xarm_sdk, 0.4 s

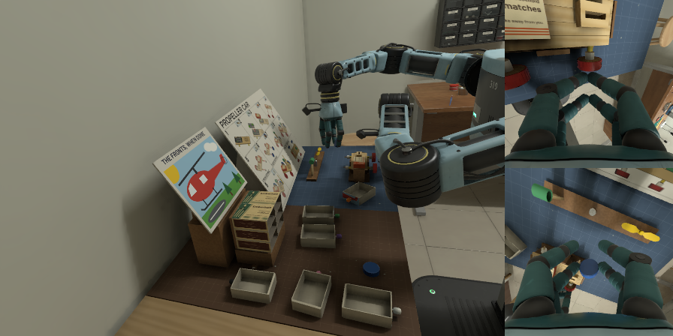R 503 -99 88, -2 13 -99, 36 -92 -13, 25, tips 19 -21 131, 19 21 131, -19 22 131, -19 -22 131. L 331 -84 41, 0 -50 -87, 0 -87 50, 0, tips 19 5 130, 19 -8 130, -19 -6 130, -19 7 130. Base. Camera 407 847 450, 35 -84 -41, -94 -32 -14
right.set_servo_cartesian([502.7, -99.0, 88.2, -172.5, -1.9, 20.9])
right.set_gripper_position(193)
right.move_thumb(18.5, -20.9, 130.9)
right.move_index(18.6, 20.7, 131.3)
right.move_middle(-18.6, 21.5, 131.4)
right.move_ring(-18.6, -21.5, 131.1)
left.set_servo_cartesian([330.6, -84.3, 41.2, 150.2, 0.0, 0.2])
left.set_gripper_position(0)
left.move_thumb(18.8, 5.0, 130.2)
left.move_index(18.6, -8.2, 130.2)
left.move_middle(-18.6, -6.2, 130.3)
left.move_ring(-18.6, 6.8, 130.0)
base.move(0.0, 0.0, 0.0)

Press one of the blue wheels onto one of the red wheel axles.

right.set_servo_cartesian([498.9, -84.9, 36.8, -169.2, 24.0, 5.5])
right.set_gripper_position(195)
right.move_thumb(18.5, -20.4, 131.4)
right.move_index(18.6, 20.9, 131.3)
right.move_middle(-18.6, 16.4, 129.4)
right.move_ring(-18.6, -17.6, 130.2)
left.set_servo_cartesian([330.6, -84.5, 41.3, 150.2, 0.0, 0.2])
left.move_thumb(18.8, 2.4, 129.1)
left.move_index(18.6, -4.3, 129.0)
left.move_middle(-18.6, -3.3, 128.3)
left.move_ring(-18.6, 3.4, 128.5)
